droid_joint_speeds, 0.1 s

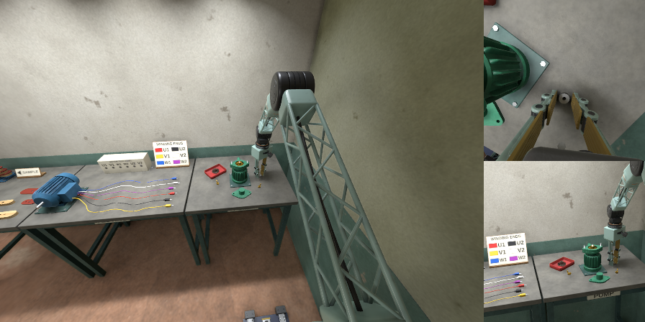R joints 2 59 78 0 43 -31, 966 -33 25, 0 0 -100, 49 -87 0, 39. Torso joints 157. Camera 67 200 803, 81 -9 -58, -11 -99 0

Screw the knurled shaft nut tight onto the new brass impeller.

[0.00, 0.01, -0.03, 0.00, 0.04, 0.00, 1.00, 0.000]
